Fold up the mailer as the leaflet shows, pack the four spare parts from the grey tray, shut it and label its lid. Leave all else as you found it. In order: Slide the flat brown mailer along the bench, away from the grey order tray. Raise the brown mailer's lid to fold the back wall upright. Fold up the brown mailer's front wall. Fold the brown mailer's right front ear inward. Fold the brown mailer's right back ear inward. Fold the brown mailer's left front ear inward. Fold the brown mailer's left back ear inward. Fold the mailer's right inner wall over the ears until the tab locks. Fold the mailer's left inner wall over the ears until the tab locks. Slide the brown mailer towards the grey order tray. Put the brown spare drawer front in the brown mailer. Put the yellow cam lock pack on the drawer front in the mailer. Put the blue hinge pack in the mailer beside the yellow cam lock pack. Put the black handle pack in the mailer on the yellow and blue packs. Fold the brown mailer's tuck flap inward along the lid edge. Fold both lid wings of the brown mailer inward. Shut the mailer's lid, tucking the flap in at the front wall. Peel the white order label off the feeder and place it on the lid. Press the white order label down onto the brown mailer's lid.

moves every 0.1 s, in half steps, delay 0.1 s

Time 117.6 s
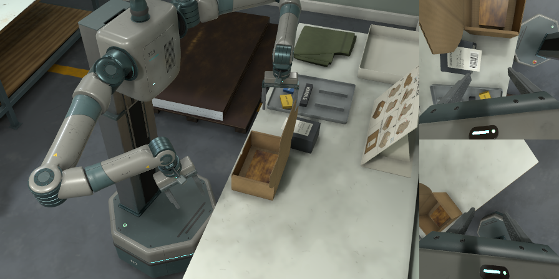C545 R467832509525597508411526463084e370772479 L558844641500600499400500509109e561752723

L554538665502480500500
L553552659502480498500
L551568657502480498500
L541562628502482498500
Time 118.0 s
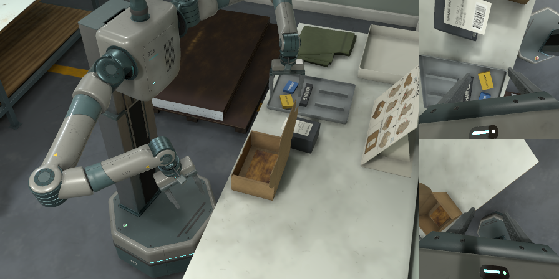C545 R467832510525597508411526463084e370773479 L567852668499600499400499497109e548756746

L525540579
L511516535
hold
hold
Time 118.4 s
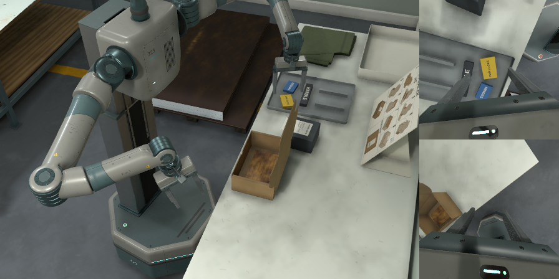C545 R468832510525597508411526463084e370773479 L571858678500600500400500492109e543757752

hold
hold
hold
L498498500
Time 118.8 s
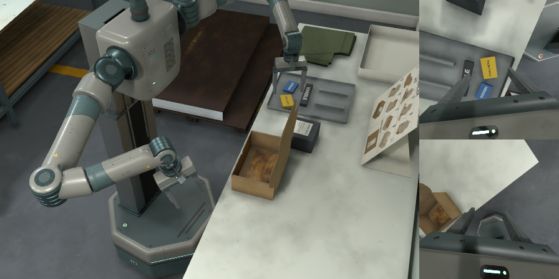C545 R468832510525597508411526462084e370773479 L570858679500600500400500492109e543757752

L497498497
hold
hold
hold
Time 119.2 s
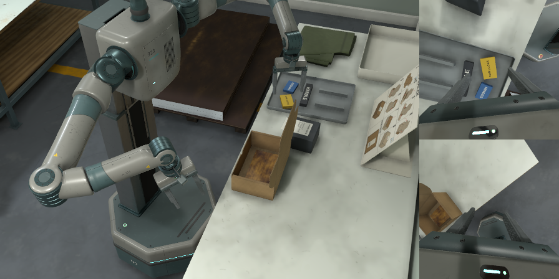C545 R468832510525597508411526462084e370773479 L570858678500600500400500492109e544757752

hold
L498524500498500500464
L498548500
L498568500
L498570500
